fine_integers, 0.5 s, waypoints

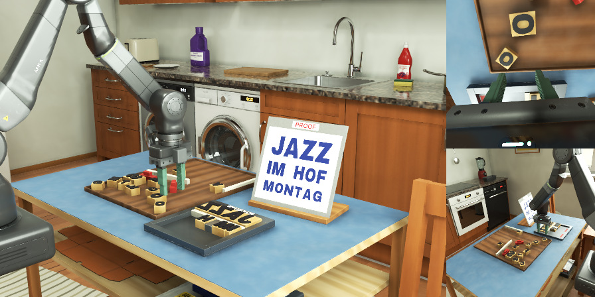R 496 -154 70, 0 -1 -100, 100 4 0, 50. Base. Camera -381 -1232 530, 68 69 -25, 71 -71 -1
49620,-15445,7003,21787,22579,-70,5013,0,0,0

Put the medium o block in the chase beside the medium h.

50373,-7921,5933,21602,22761,-4,5013,-19,-20,0
